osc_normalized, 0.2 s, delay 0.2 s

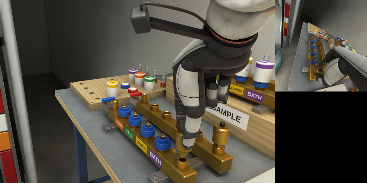R 480 -438 983, 0 1 -100, 66 75 0, 14, tips 22 41 176, 22 88 178, 9 64 89, -14 60 80, -31 60 72. Base. Camera 153 -672 1202, 62 70 -34, 75 -66 2

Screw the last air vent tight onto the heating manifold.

[0.001, 0.006, -0.034, 0.000, 0.000, 0.000, 1.00, 0.000, 0.000, 0.000, 0.000, 0.000, 0.000, 0.000, 0.000, 0.000, 0.000, 0.000, 0.000, 0.000, 0.000, 0.000, 0.000, 0.000, 0.000]
